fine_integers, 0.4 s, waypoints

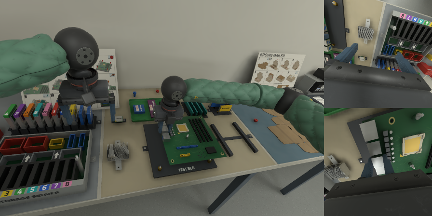R 632 63 884, 0 1 -100, 0 -100 -1, 28. L 583 326 1024, -1 -1 -100, 0 100 -1, 110. Base. Camera 208 247 1380, 72 -27 -64, -23 -96 14
63228,6252,88428,-31336,19,-16,2750,58315,32573,102410,31,-31363,116,11000,0,0,0

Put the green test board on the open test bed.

63210,10595,87382,-31430,1,-25,1834,58294,32561,102422,31,-31367,124,11000,0,-1,-3
